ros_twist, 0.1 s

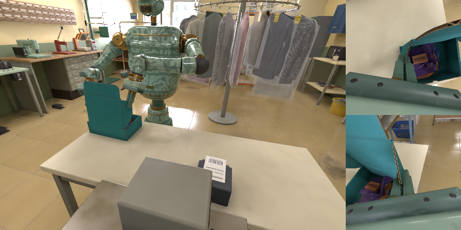R 517 -201 981, 77 36 -53, 44 -90 2, 3. L 518 40 1005, 40 -16 -90, -42 -91 -3, 3. Base. Camera 1166 432 1328, -86 -22 -45, -26 96 2

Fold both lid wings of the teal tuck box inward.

right_twist: {linear: {x: -0.025, y: 0.021, z: -0.006}, angular: {x: 0.09, y: -0.21, z: -0.59}}
right_gripper: {position: 0.004}
left_twist: {linear: {x: -0.023, y: -0.020, z: -0.008}, angular: {x: -0.07, y: -0.13, z: 0.68}}
left_gripper: {position: 0.004}
cmd_vel: {linear: {x: 0.000, y: 0.000}, angular: {z: 0.00}}
